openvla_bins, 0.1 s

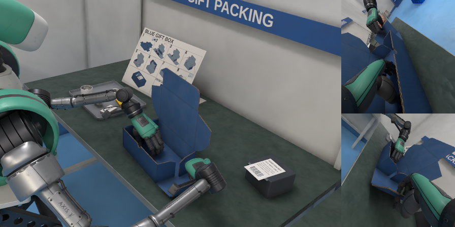R 75 222 1156, 8 64 76, -31 -71 63, 0, tips 18 34 106, 20 50 106, 6 43 70, -10 40 62, -21 39 55. L -90 134 1371, 9 80 59, -68 -39 63, 68, tips 14 -5 124, 20 -87 125, 4 -89 125, -12 -90 121, -27 -90 109. Base. Camera 817, 6 -87 -49

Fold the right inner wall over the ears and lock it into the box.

128 126 128 126 128 128 0 128 128 128 128 127 127 128 128 127 128 128 127 128 128 128 128 128 128 128 128 128 181 128 128 128 128 128 128 128 128 128 128 128 128 128 128 128 128 128 128
